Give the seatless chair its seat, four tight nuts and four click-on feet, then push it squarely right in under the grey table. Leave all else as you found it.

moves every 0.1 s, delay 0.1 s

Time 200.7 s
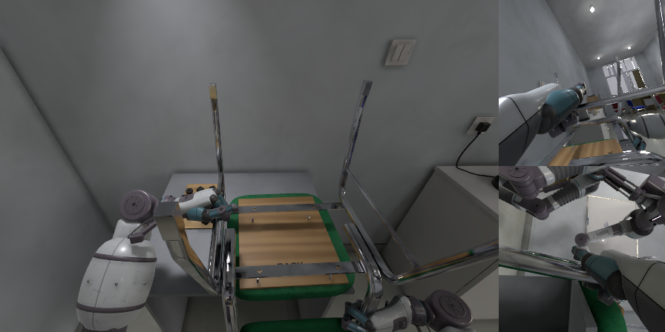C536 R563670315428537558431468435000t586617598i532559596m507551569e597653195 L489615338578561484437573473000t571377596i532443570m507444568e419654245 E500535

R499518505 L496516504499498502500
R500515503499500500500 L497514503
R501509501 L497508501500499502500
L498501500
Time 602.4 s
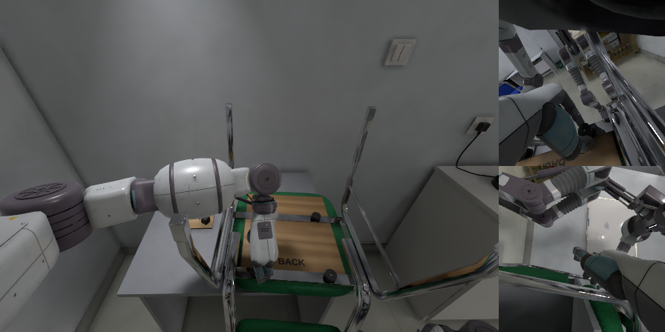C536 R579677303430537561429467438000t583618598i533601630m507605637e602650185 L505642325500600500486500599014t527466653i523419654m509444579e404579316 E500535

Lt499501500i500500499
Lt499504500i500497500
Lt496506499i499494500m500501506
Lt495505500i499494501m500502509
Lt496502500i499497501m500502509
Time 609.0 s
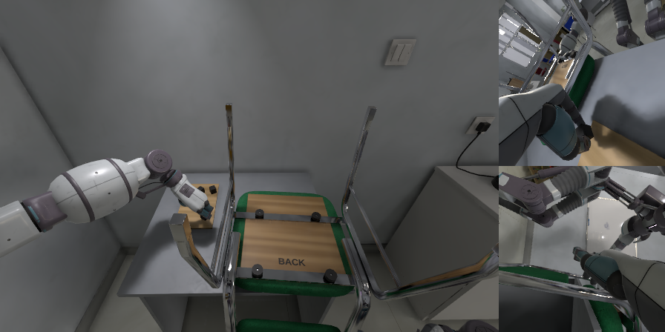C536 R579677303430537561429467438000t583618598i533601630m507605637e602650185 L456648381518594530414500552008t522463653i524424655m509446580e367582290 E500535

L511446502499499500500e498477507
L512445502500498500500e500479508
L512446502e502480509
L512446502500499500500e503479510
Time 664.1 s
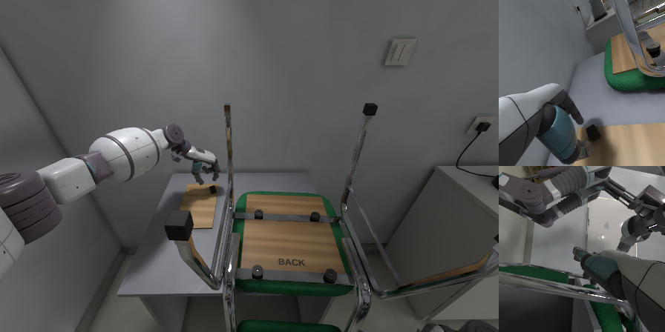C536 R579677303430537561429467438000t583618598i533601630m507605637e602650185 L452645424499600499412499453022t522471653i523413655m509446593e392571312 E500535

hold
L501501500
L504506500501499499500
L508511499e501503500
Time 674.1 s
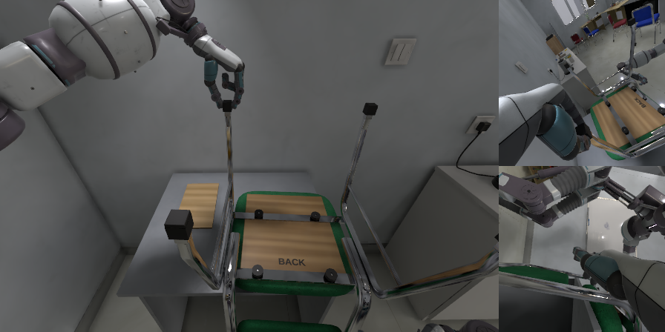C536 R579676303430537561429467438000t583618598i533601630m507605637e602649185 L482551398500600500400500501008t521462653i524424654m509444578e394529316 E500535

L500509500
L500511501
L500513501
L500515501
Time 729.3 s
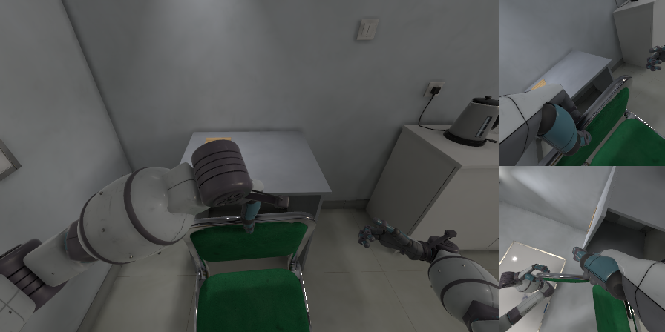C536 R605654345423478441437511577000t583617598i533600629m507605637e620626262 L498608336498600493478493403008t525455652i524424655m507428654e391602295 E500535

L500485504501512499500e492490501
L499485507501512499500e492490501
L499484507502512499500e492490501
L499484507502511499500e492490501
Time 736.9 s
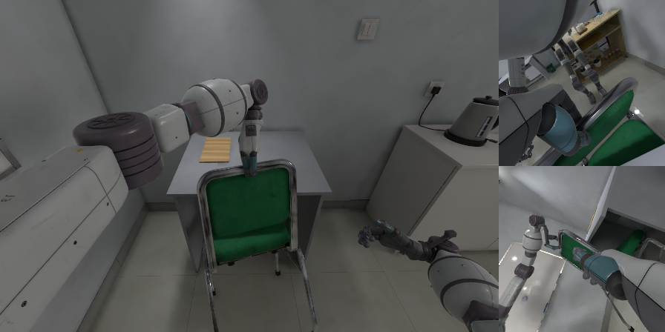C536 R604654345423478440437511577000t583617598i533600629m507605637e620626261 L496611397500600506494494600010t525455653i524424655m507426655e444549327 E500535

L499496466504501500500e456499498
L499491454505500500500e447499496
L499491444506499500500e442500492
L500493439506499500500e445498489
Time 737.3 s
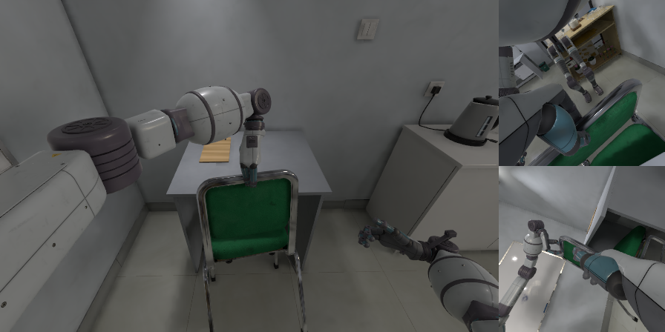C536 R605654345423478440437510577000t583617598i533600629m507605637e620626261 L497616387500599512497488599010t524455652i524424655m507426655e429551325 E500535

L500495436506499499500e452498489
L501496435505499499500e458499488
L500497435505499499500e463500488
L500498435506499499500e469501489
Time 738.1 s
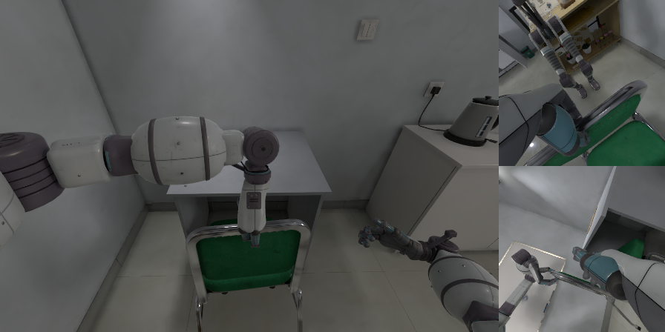C536 R605653345423478440438510577000t583617598i533600629m507605637e620626262 L498624340499594533497467594010t522455652i524424655m507424655e398555316 E500535

L501508440506500500500e492507495
L501509440506499500500e495509496
L501509445505499499500e498509497
L500509451505499499500e500508498
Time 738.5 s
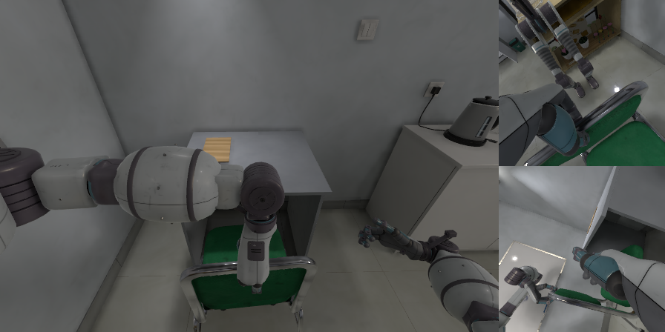C536 R605653345423478440437510577000t583617598i533600629m507605637e620626262 L499631317498591542498458591011t522455652i524424655m507424655e394560314 E500535

L500506461504499499500e503507499
L500505468503500499500e504508499
L500504476e504507499
L500503483501499500500e503505500
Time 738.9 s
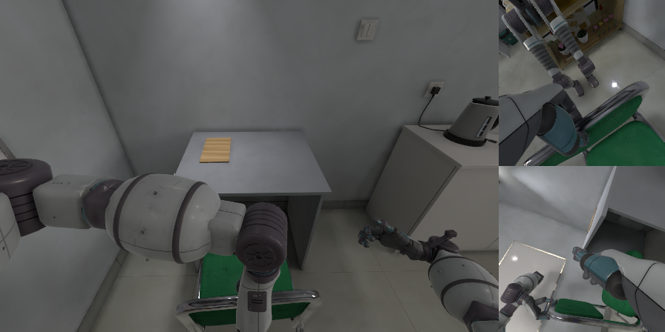C536 R605653345423478440437510577000t583617598i533600629m507605637e620626262 L499638302499587549498451587010t522454652i524424655m507424655e395565313 E500535

L500500490e502502500
Le501502500
Le500500500
hold
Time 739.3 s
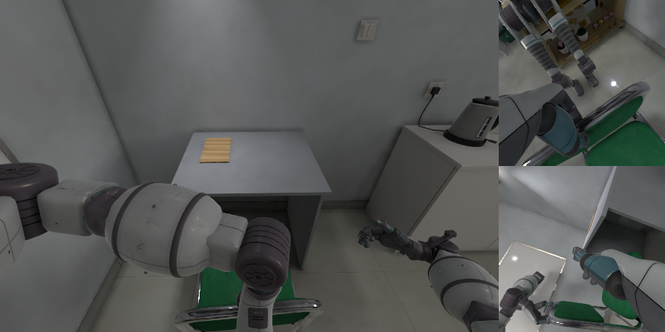C536 R605654345423478440437510577000t583617598i533600629m507605637e620626262 L499640299498587550497450586010t522456652i524426654m507426654e396567314 E500535

Li504526489m500512494
L500499495t504470488i505521492m500510496
L500501495t503475491i505518494m500508497
Lt502479492i505515495m500507497
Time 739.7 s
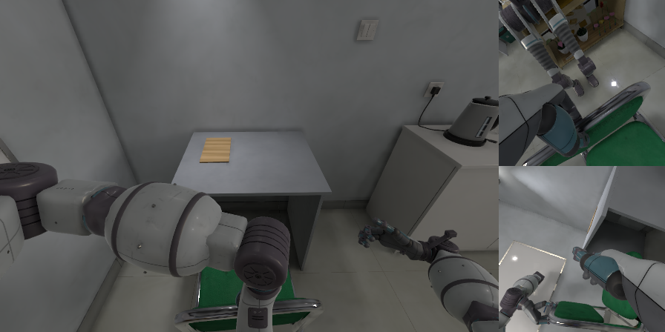C536 R605653345423478440437510577000t583617598i533600629m507605637e620626262 L499640299498587550497450587010t522456652i524426654m506426654e396567314 E500535

L499501495t500481494i501513496m500506498
Lt500483494i500511496m500504498
Lt500484495
L499500496499501500500t500482494
L497500500t502472489i500516494m500507497
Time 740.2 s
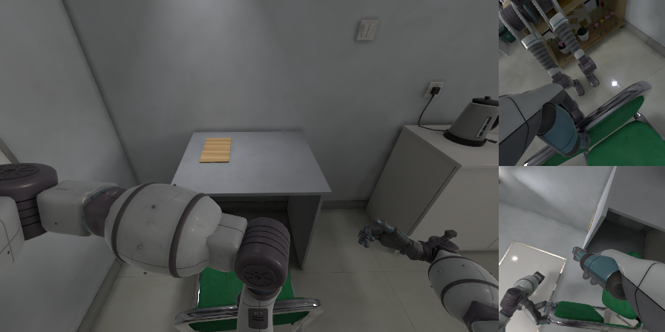C536 R605653345423478440437510577000t583617598i533600629m507605637e620626262 L499640299499587550496450587010t523458653i529428654m506427654e396567314 E500535

L494500506499502500500t503466486i500521492m500509496
L488500517500503501500i500522491m500510496e488495495
L481501529500504501500m500512495e482491492
L477501541500505500500t504472487i499525489m501514494e479488490
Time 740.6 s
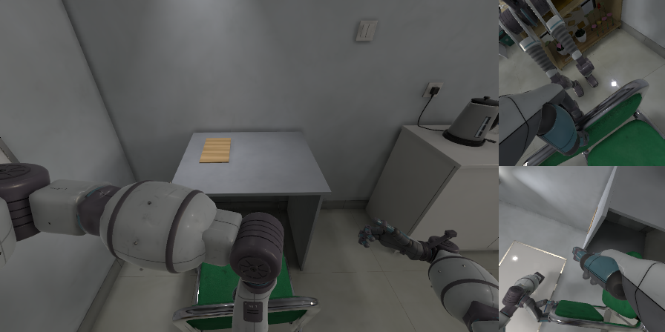C536 R604653346423478440437510577000t583617598i533600629m507605637e619626263 L497640302500587549499451587008t522453652i530425655m506424655e393566313 E500535

L478503548501505500500e481488491
L481503551501504500500e486490493
L484502551501504501500i502524491e492492496
L486501551502503501500e496493498
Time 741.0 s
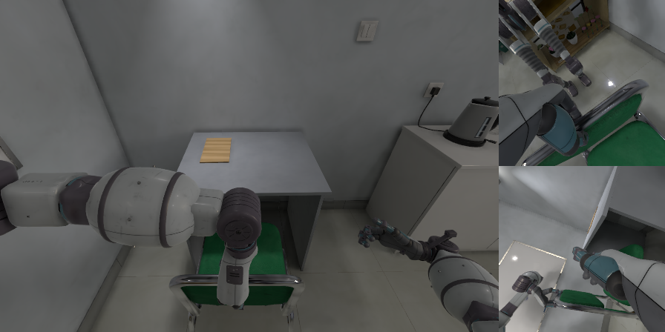C536 R605653346423478440437510577000t583617598i533600629m507605637e620626262 L489640319504588548505452588007t521452651i526426654m506424655e385562309 E500535

L488500552502503500500e500493500
L491500552502502500500e505494503
L495500552502502500500e508496505
L498501552e512499507
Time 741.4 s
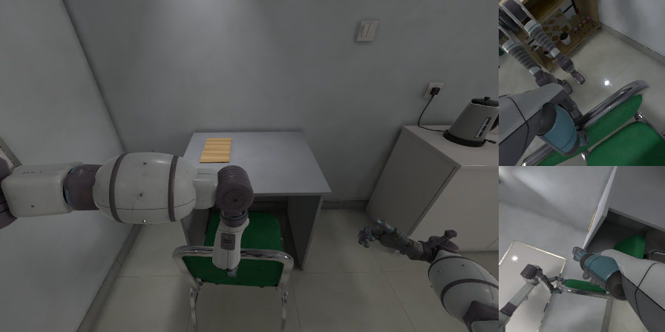C536 R605653346423478440437510577000t583617598i533600629m507605637e620626262 L485640338506588547509452587008t522452651i527425655m506424655e384559309 E500535

L500500552e515498509
L502501551e519498511
L504500551e522498512
L507500551502498500500e526501513
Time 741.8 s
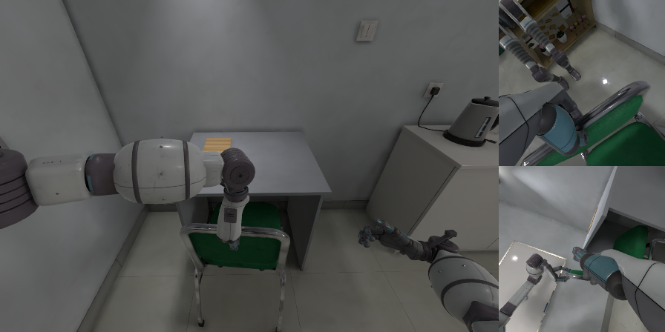C536 R605653346423478440437510577000t583617598i533600629m507605637e620626262 L485640358507588547510452587008t521452651i527425655m506424655e389559312 E500535

L509500551503497500500e527500513
L511501551503497500500t506473489m500516493e531500514
L512500550503496500500e533501514
L513500547502496500500e535501514
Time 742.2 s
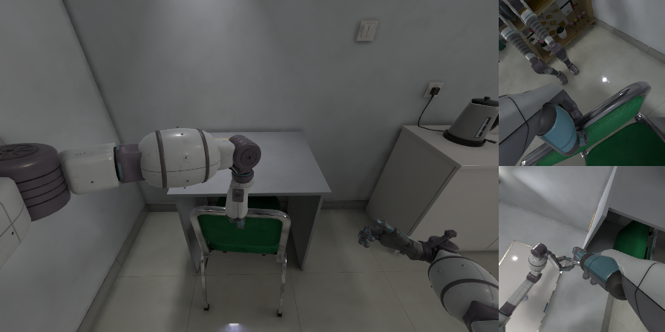C536 R605653346423478440437510577000t583617598i533600629m507605637e620626262 L489640377505588547508452588008t521452651i527425655m506424655e400559318 E500535

L513500544502496500500e536502513
L510500536503496500500e529501510
L507500527e521500507
L502500515502498499500e511500504
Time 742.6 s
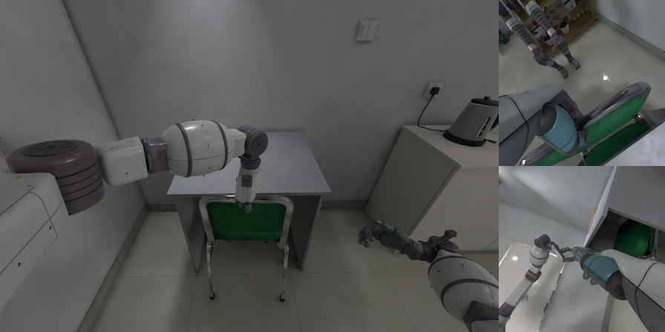C536 R604653346423478440437510577000t583617598i533600629m507605637e620626262 L494640391503588548504452588008t521453652i527426655m506424655e414560322 E500535

L499500508e504500502
Le502500501
L498500504502499500500
hold
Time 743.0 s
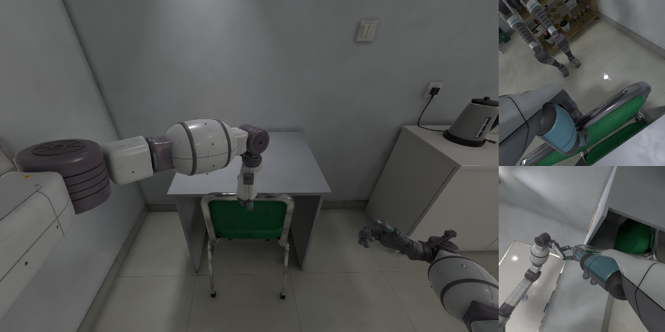C536 R605653346423478440437510577000t583617598i533600629m507605637e620626263 L495640394503588548503452588008t521453652i527426655m506424655e417560323 E500535

L497500506t507478491i502520493m501514494
L497500508t506481493i502518494m501513495
L497501510t506483494i502516495m501512495e506501503
L497501510t505485495e505500503
L498502510t504486495e506501503
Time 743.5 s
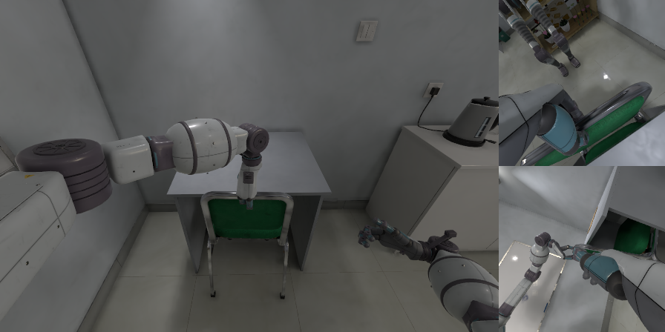C536 R605653346423478440437510577000t583617598i533600629m507605637e620626263 L495640396502588548503452588008t523453652i528425655m507423655e417560324 E500535

L499501510i500515495m500511495e506500503
L499500510t504487495e507501503
L498501510t504487496e506500503
L498501510t504488496e506500503
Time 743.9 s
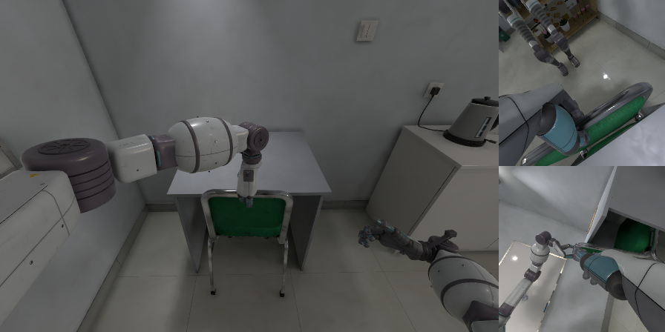C536 R605653346423478440437510577000t583617598i533600629m507605637e620626262 L495640398502588548503452588008t523453652i529425655m507423655e419560324 E500535

L498502511e507501503
L498503511e506501502
L497504511i500514496e506501503
L497505512e507502503
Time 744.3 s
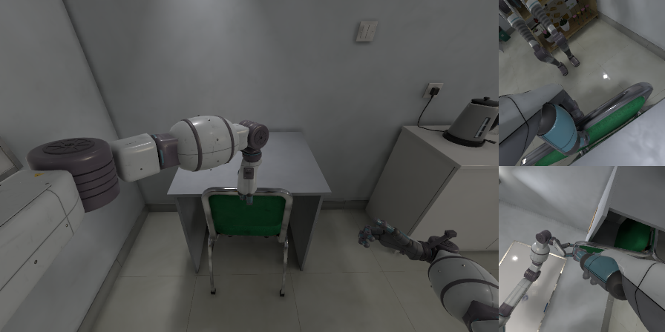C536 R605653346423478440437510577000t583617598i533600629m507605637e620626263 L495639401502588548503452588009t524454652i529426655m507424655e421560325 E500535

L497506512e505498502
L498504512
L498501510
L498500511t499488496i500514495m499509497
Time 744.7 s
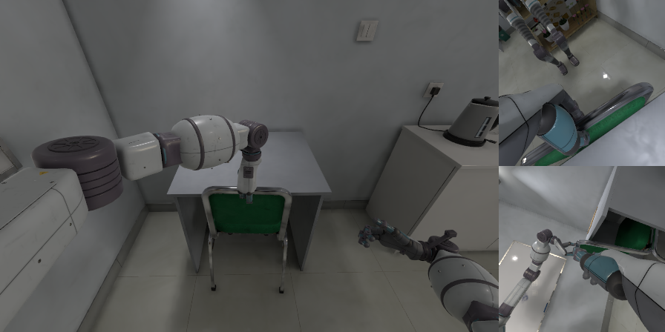C536 R605653346423478440437510577000t583617598i533600629m507605637e620626262 L495640403502588548503452588009t524453652i529426655m507424655e423559325 E500535

L498501513
L498501515
L500494500500500500500
hold
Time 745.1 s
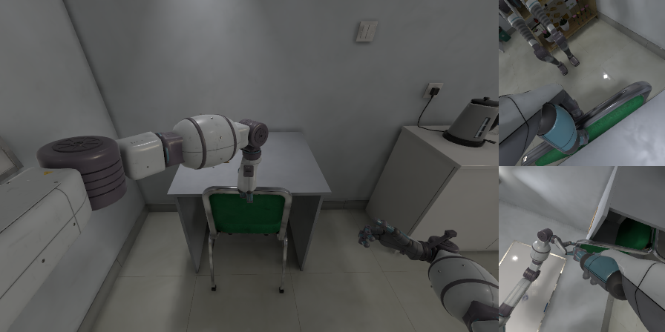C536 R605653346423479440437510577000t583617598i533600629m507605637e620626263 L495640404503588547503452588009t523450651i530421656m506420656e424559326 E500535

hold
hold
hold
hold
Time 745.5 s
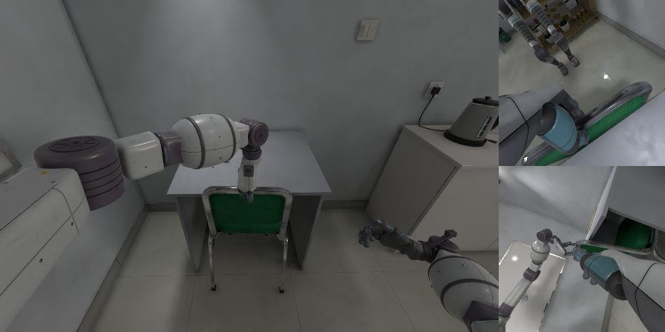C536 R605653345423478440437510577000t583617598i533600629m507605637e620626262 L495639403503588547503453588009t523451652i530422656m506422656e423559324 E500535

hold
L501495501500499500500
L503495502
L505495503
L507496504501498500500
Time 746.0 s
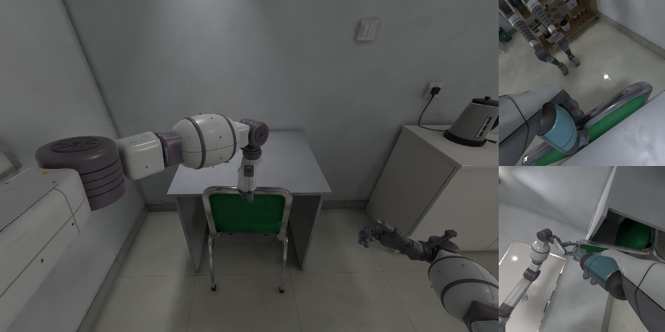C536 R605653345423478440437510577000t583617598i533600629m507605637e620626262 L495640403503588547503453588009t523451652i530422656m506421656e424559324 E500535

L507496505
L507497505
L507497506501499500500
L506497506501498500500
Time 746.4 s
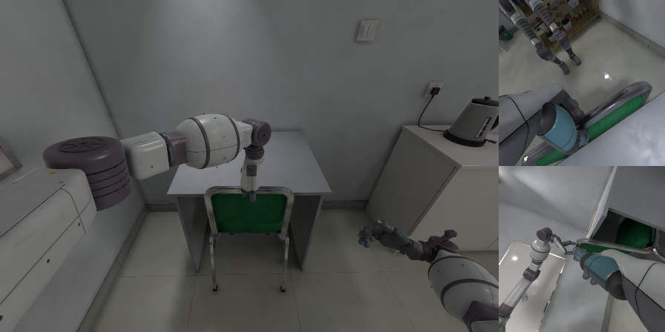C536 R605653345423478440437510577000t583617598i533600629m507605637e620626262 L498640404502588547501453588009t523451652i530422656m506421656e426559325 E500535

L505498506
hold
hold
hold
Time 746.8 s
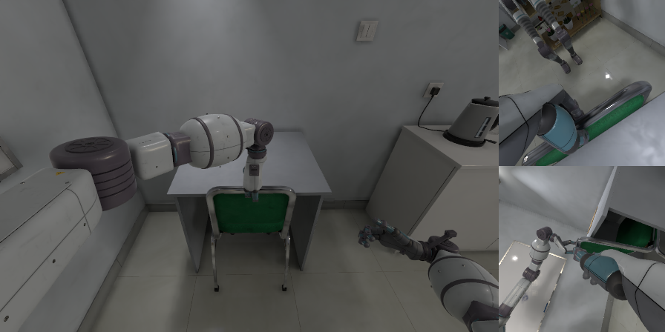C536 R605653346423478440437510577000t583617598i533600629m507605637e620626262 L500640404501588547500453588009t524451652i530422656m506421656e429560326 E500535

L500492498500500500500
hold
hold
hold
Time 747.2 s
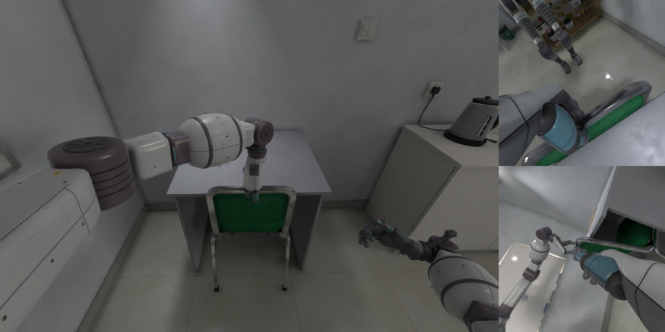C536 R605653345423478440437510577000t583617598i533600629m507605637e620626261 L500639403502588547500453588009t524451652i530422656m506422656e428559325 E500535

hold
L500490496
hold
hold
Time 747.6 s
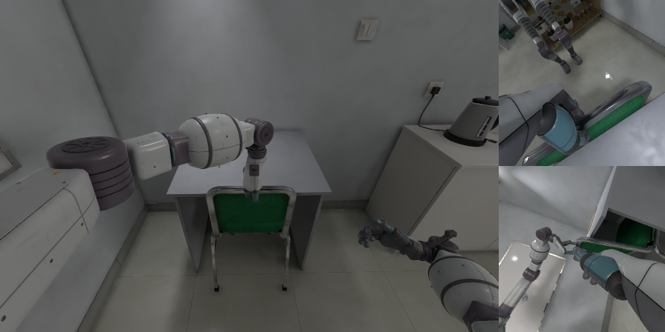C536 R605653345423478440437510577000t583617598i533600629m507605637e620626261 L499639403501588547500453588009t523452652i530423656m506423656e427559324 E500535

L500490497
L500489496
L500489496500500500500
hold
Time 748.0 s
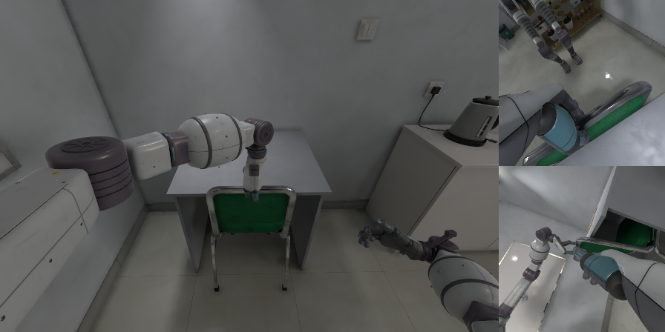C536 R605653345423478440437510577000t583617598i533600629m507605637e620626261 L499639403502588547500453588009t523452652i530422656m506422656e427559324 E500535

hold
L500498498t500492497i499512496m500507497
Lt500498499i500504499m500502499
Lt500501500i500499500m500499500
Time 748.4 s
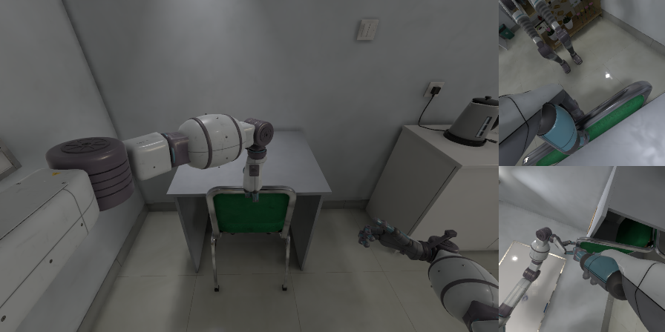C536 R605653345423478440437510577000t583617598i533600629m507605637e620626262 L500640403502588547500453588009t523452652i530423656m506423656e427560325 E500535

L500497498i500499500
Li500499500m500499500
Lt500501500m500499500
Lt500503499i500498499m500497499
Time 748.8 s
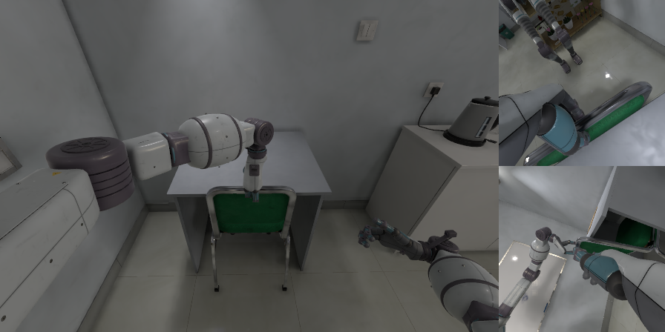C536 R605653345423478440437510577000t583617598i533600629m507605637e620626262 L500639403502588547500453588015t523454652i530419656m506420657e427560325 E500535

Lt499509500i500496498m500495498
Lt499515500i500493498m500493497
Lt499515501i500492499m500492499
Lt499513501i500492500m500492500
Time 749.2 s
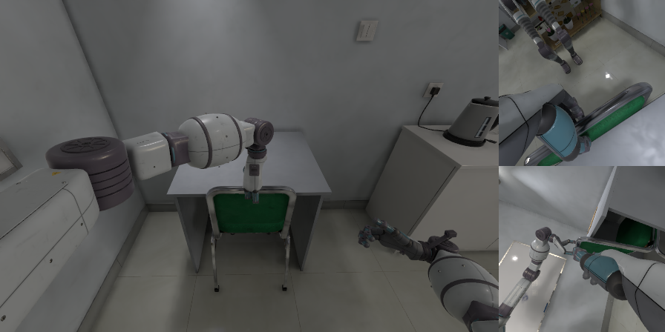C536 R605653345423478440437510577000t583617598i533600629m507605637e620626262 L500639403502588547500453588032t522466652i530414654m506413654e427560325 E500535

Lt499509501
hold
Lt500502500
hold
L500499503
